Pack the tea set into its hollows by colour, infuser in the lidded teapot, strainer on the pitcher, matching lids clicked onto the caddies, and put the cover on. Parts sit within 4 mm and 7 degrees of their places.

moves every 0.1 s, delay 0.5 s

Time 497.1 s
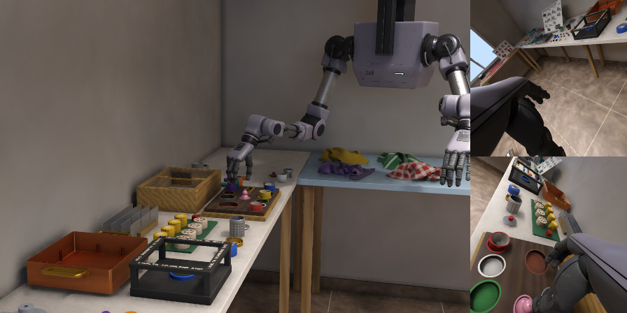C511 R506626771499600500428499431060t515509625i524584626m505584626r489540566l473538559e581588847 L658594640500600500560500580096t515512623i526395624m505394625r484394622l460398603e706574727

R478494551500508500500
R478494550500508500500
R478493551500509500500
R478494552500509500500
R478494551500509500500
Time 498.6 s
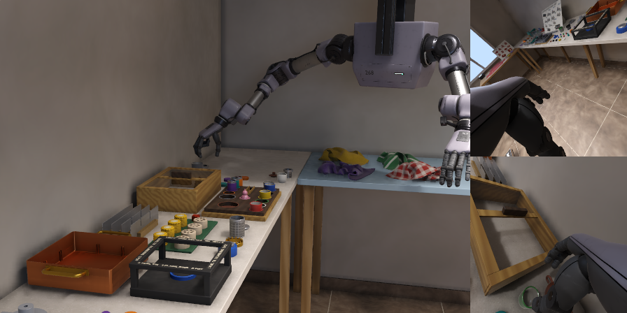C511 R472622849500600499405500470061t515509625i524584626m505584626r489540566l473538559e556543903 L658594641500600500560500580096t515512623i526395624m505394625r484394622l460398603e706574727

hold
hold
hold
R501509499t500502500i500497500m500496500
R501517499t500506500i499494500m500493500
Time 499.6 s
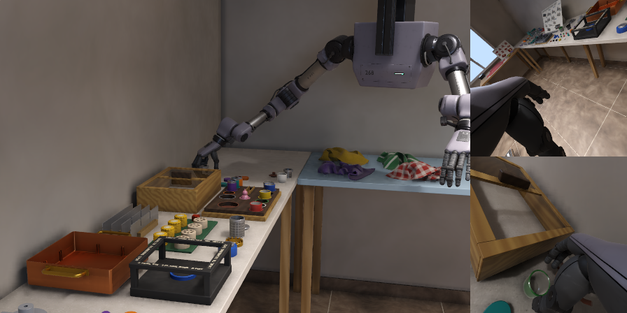C511 R472643851500600500404500472055t515511625i524582626m505581626r489540566l473538559e563564892 L658594640500600500560500580096t515512623i526395624m505394625r484394622l460398603e706574727

Rt501506498i500498499m500497498r500500499
Rt501510498i500496499m500495498r500500497l500500497
hold
Ri500495499r500500497
Rr500500497l500500498
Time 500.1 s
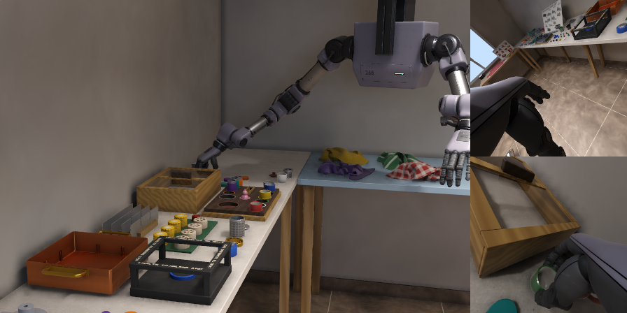C511 R471647851499600500404499471038t515518625i523572626m505571626r489540566l473538559e564567888 L658594640500600500560500580096t515512623i526395624m505394625r484394622l460398603e706574727

R500499500l500500498
R500493500r500500497l500500498
R500484500
R499468500r500501497l500501498
R502456500
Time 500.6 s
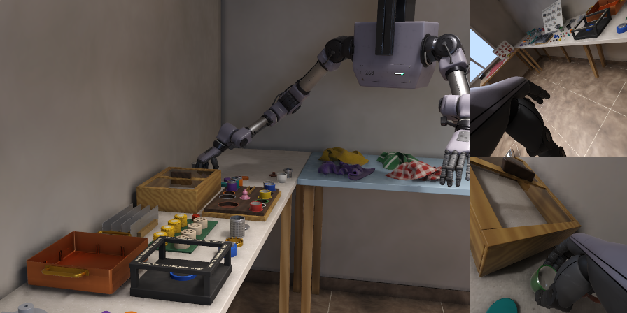C511 R471647851500600500404499472037t515519624i523571625m505571625r489540561l473538556e564567888 L658594640500600500560500580096t515512623i526395624m505394625r484394622l460398603e706574727

R516458496
R533468490500499500500r500501499l500501498
R548481484500498499500
R554491479500497499500
R554497476
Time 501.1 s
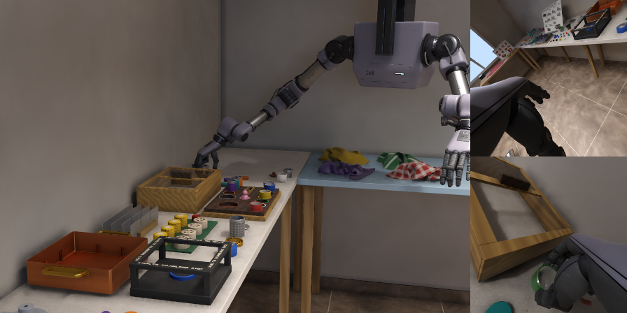C511 R472635851499600500404499472037t515519624i523571625m505571625r488541557l473539553e561557898 L658594640500600500560500580096t515512623i526395624m505394625r484394622l460398603e706574727

R553499473499498499500
R551501469499497499500
R547501465500497499500
R544501459500497500500
R539501455500497500500
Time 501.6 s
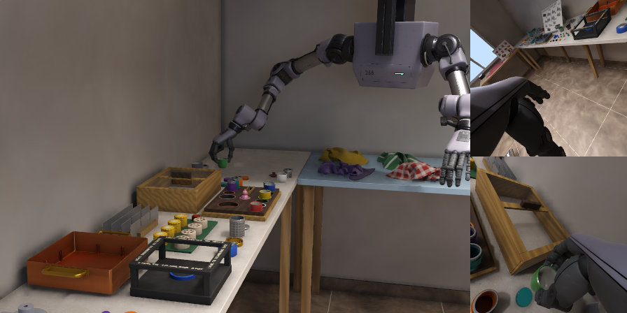C511 R497625841499600500405499469037t515519624i523571625m505571625r488542556l472540551e558536909 L658594640500600500560500580096t515512623i526395624m505394625r484394622l460398603e706574727

R534501451500497500500
R529500448500497499500
R523500447500497499500t499509499r500501499l500501500
R517501445500497500500
R512501443500497500500
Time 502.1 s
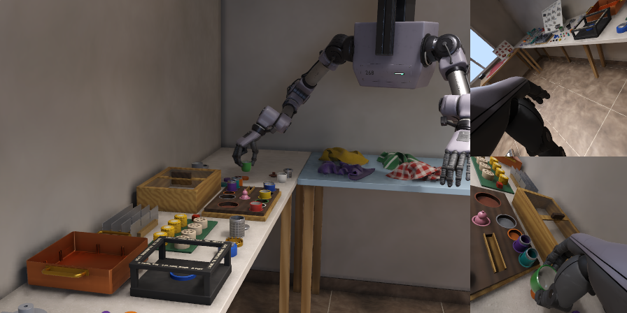C511 R520625821499600500407499464037t515519624i523571625m505571625r488542556l472540551e583567903 L658594641500600500560500580096t515512623i526395624m505394625r484394622l460398603e706574727

R508501441500497500500
R503501442500497500500t502510499i500496500
R499503442
R495508444500498500500
R494514448
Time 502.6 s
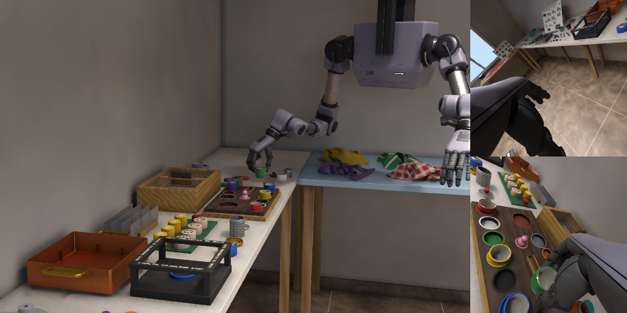C511 R529626796499600500408500460037t513519625i523571625m505571625r488543556l472541551e606592865 L658594640500600500560500580096t515512623i526395624m505394625r484394622l460398603e706574727

R495522467499499500500
R498527487
R499527500
R499521502
R499516501
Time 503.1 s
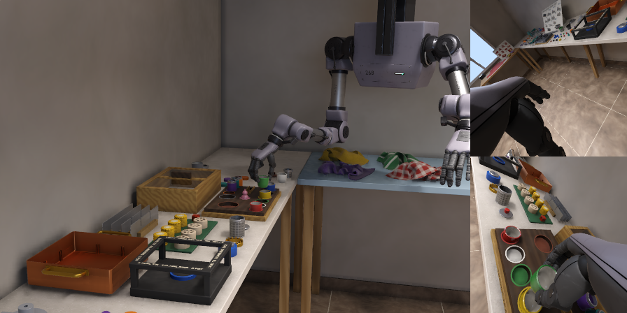C511 R528630764500600501410500456037t514519625i523571626m505571625r488543555l472541551e608592833 L658594640500600500560500580096t515512623i526395624m505394625r484394622l460398603e706574727

R500512501500500500500
R500508501
R500505500
hold
hold
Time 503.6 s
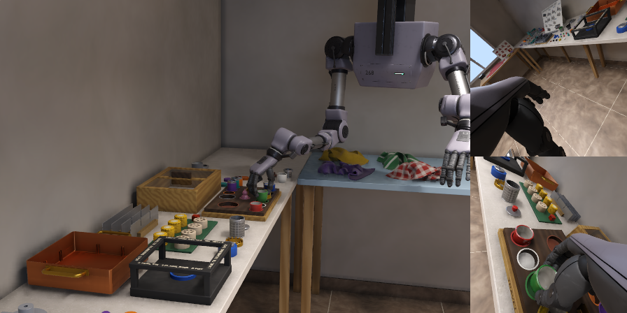C511 R528640762500600500410500456037t514519625i523571626m505571625r488543555l472541551e607592831 L658594640500600500560500580096t515512623i526395624m505394625r484394622l460398603e706574727

hold
hold
hold
R501501500
hold
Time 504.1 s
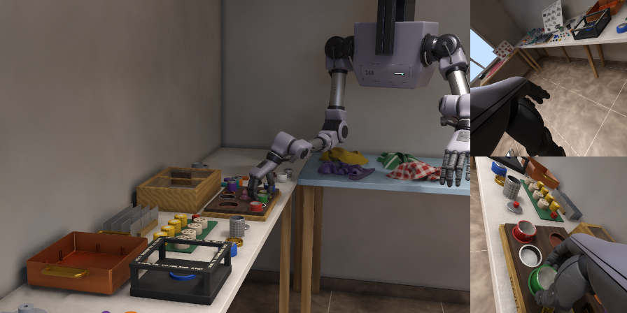C511 R528643762500600500410500456037t514519625i523571626m505571625r488543555l472541551e607592831 L658594640500600500560500580096t515512623i526395624m505394625r484394622l460398603e706574727

hold
R501502501t500505499i500498499m500498499
Rt500499500i500499500m500499500
Ri500501500m500501500
R500502500t500499500
Rt500499500i500501500m500501500
R500499500i500501500m500501500
R500493500t500495500i500505500m500505500
R500487501t501493500i501509500m500508500r500498505l500498504
R501477505t501491500i501510500m500510500r500499505l500499504
R502470513500501500500t501495500r500499505l500499504
R504475529500502500500r500499505l500499504
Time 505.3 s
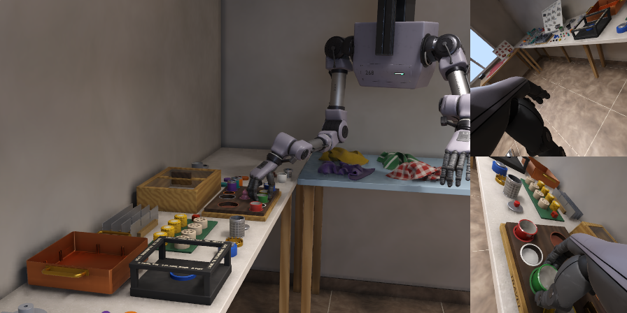C511 R528644762500600500410500456040t514518625i523573626m505573626r488543555l472541551e607592831 L658594640500600500560500580096t515512623i526395624m505394625r484394622l460398603e706574727

R506485544500503500500r500499505l500499504
R508494552501504500500r500499504l500499503
R508498552501504500500l500499502
R508500552500504500500
R508501553500504500500
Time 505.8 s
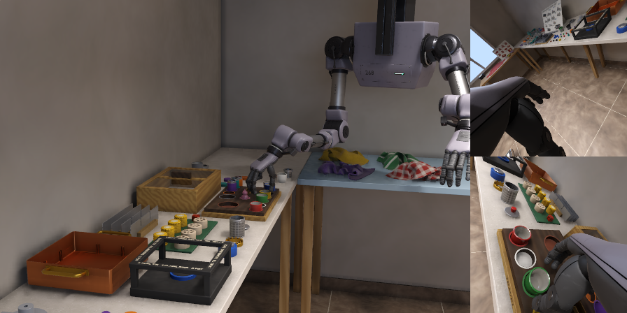C511 R528633766500600500410499457060t515509625i524584626m505584626r488542561l473539555e609592836 L658594640500600500560500580096t515512623i526395624m505394625r484394622l460398603e706574727

R507501552500504500500
R507501551500505499500
R508503552500505499500
R508506551500504500500
R506513543501503500500
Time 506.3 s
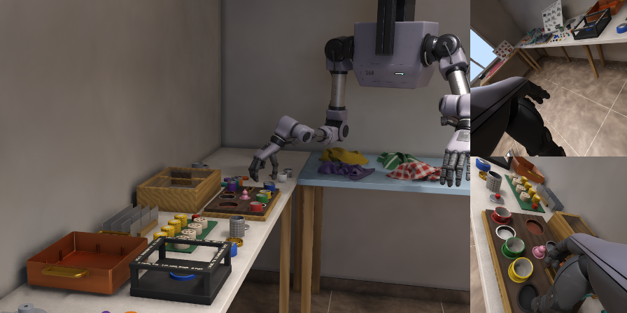C511 R533631796499600500407499464061t515509625i524584626m505584626r489540566l473537559e613592863 L658594640500600500560500580096t515512623i526395624m505394625r484394622l460398603e706574727

R505519534501502500500
R503520519500502500500
R502517507
R500510500500500500500
hold
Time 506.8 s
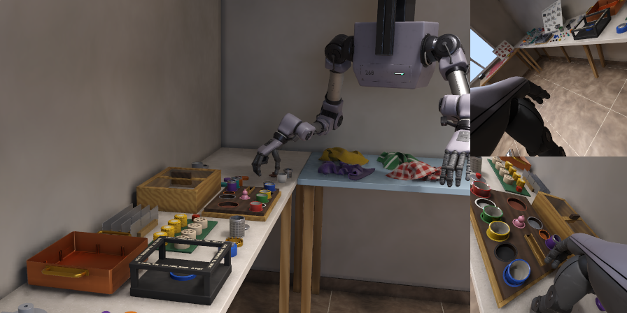C511 R537632820500600500405500470061t515509625i524584626m505584626r489540566l473537559e611580894 L658594640500600500560500580096t515512623i526395624m505394625r484394622l460398603e706574727

hold
hold
R500507499m500498500
R499515499t500504500i500496500m500494500
R499517500t500507500i499493500m500491500
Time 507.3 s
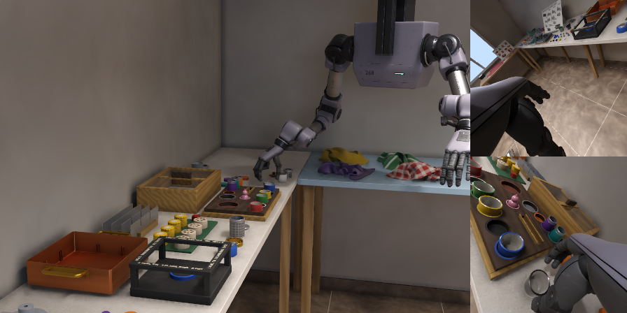C511 R538640826500600500404500472061t515509625i524584626m505584626r489540566l473537559e612578897 L658594640500600500560500580096t515512623i526395624m505394625r484394622l460398603e706574727

R500513500t500510500i499490500m500490500
R500507500t500510500i499489500m500489500
Rt500510500i499493500m500494500
Rt500506500i499493500m500494500
Rt500503499i500496499m500498499
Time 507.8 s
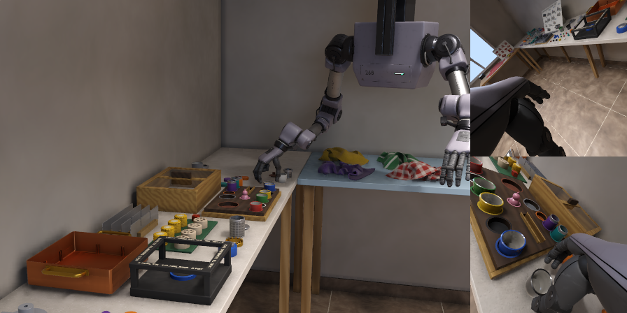C511 R537644826500600500404500472056t515511625i524582626m505580626r489540566l473537559e613580894 L658594640500600500560500580096t515512623i526395624m505394625r484394622l460398603e706574727

Rt501508498i500495498m500496498r500500497l500500498
Rt501509498
Rt501512498i500494499m500495499r500500497l500500497
Rt501511498r500500497
Rl500500498
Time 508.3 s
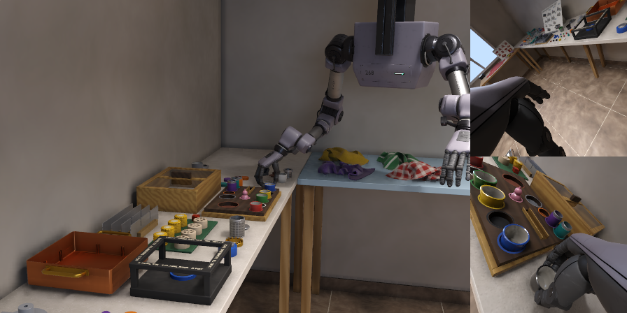C511 R537647826500600500404500472038t515519625i523572626m505570626r489540566l473537559e613580894 L658594640500600500560500580096t515512623i526395624m505394625r484394622l460398603e706574727

Rt501510498r500500497l500500498
hold
Rr500501497l500501498
hold
Rm500495498r500501498l500501498
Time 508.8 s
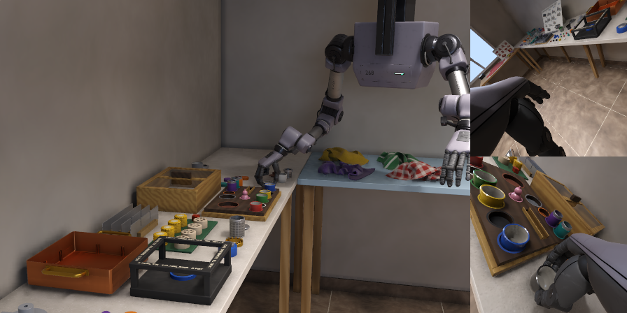C511 R537647826500600500404500472037t515519624i523571626m505570626r489540561l473537556e613580894 L658594640500600500560500580096t515512623i526395624m505394625r484394622l460398603e706574727

hold
Rr500501499l500501498
R499496500
R499490500
R500479500
R500467500
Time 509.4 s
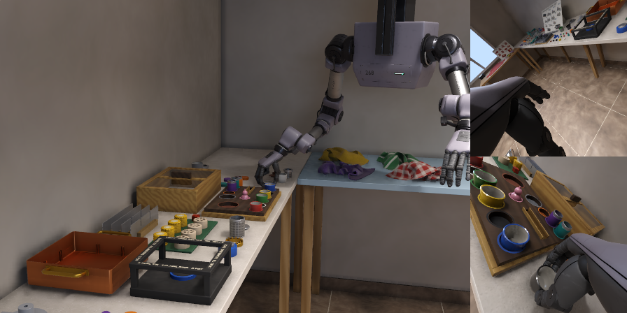C511 R537647826500600500404500472037t515519624i523571626m505569625r488542557l473539552e613580894 L658594640500600500560500580096t515512623i526395624m505394625r484394622l460398603e706574727

R499460493500501500500
R498462481500503500500
R497471466500504500500
R496483454500506500500
R496494448500507500500
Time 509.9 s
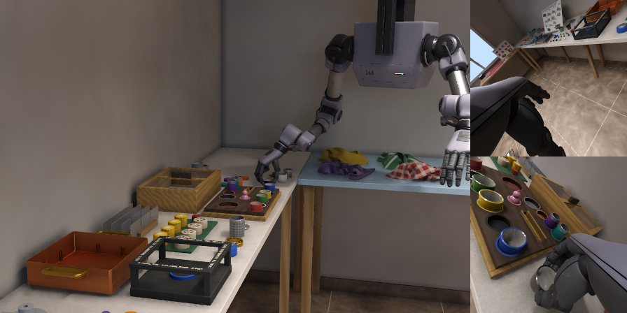C511 R537638826500600500404500472037t515519624i523571626m505569625r488542556l472539551e611578897 L658594640500600500560500580096t515512623i526395624m505394625r484394622l460398603e706574727

R496500445500507500500
R496508449500507500500
R496517456500506500500
R498523471500504500500
R499524487
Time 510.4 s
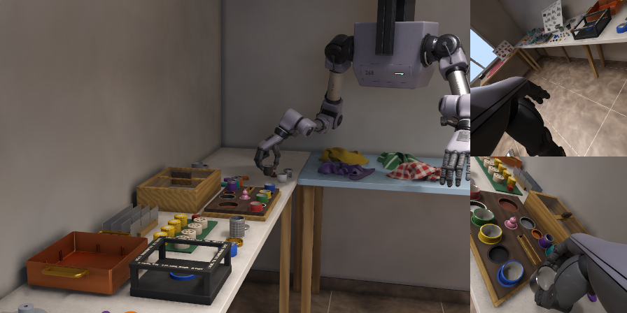C511 R536626811499600500402499479037t515519624i523571626m505569625r488542556l472539551e614589874 L658594640500600500560500580096t515512623i526395624m505394625r484394622l460398603e706574727

R500523498
R500519502
R500515501
R500512500
R500508500
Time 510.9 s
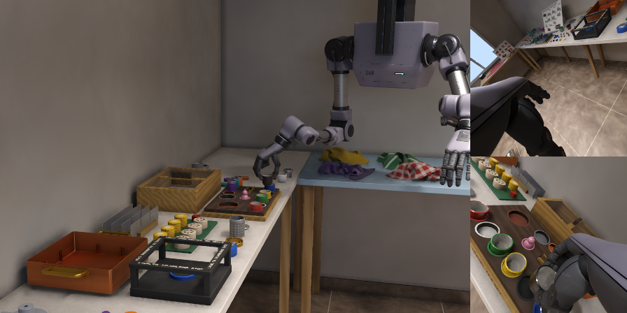C511 R534633790500600500401500489037t515519624i523571626m505569625r488542556l472539551e617593849 L658594640500600500560500580096t515512623i526395624m505394625r484394622l460398603e706574727

R500505500
R500503500
hold
hold
R500500500t500508499i500495499m500496499l500501500
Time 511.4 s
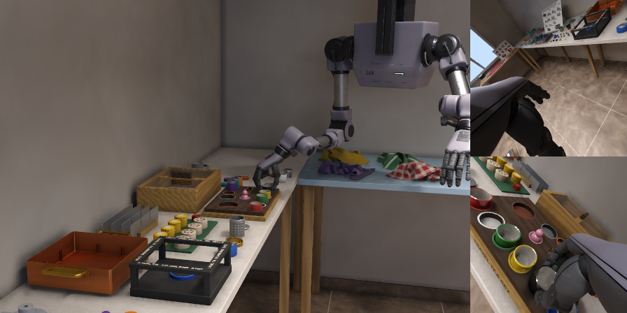C511 R534642790500600500401500489037t515519624i523571626m505569625r488542556l472539551e617593850 L658594640500600500560500580096t515512623i526395624m505394625r484394622l460398603e706574727

R500501500t500503500i500498500m500499500
Rt500499500i500501500m500501500l500499500
Rl500499500
Ri500501500m500501500
R500499500t500499500i500501500m500501500
R500493500t500497500i500503500m500503500
R500485502500501500500t500493500i501508500m500508500r500499503l500499502
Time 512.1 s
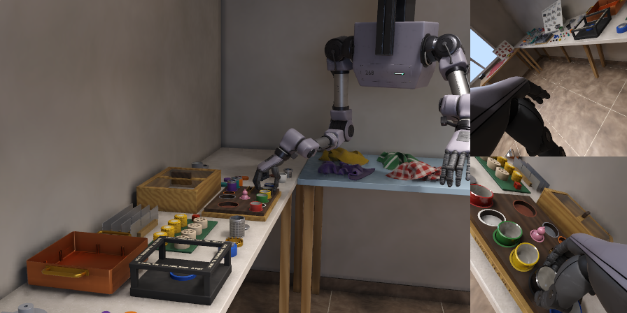C511 R534643790500600500401500489040t515517624i523572626m505571625r488542556l473539551e617593850 L658594640500600500560500580096t515512623i526395624m505394625r484394622l460398603e706574727

R503476511500504500500t500492500i501510500m500512500r500499505l500499505
R506472523500507500500i501509500m500510500r500498506l500500506
R511479539501512500500r500499505l500499505
R513490549501516500500t500501500r500499504l500499503
R515498556500519500500t500501500r500500503l500499502
R515502556500518500500
R515503557500519500500
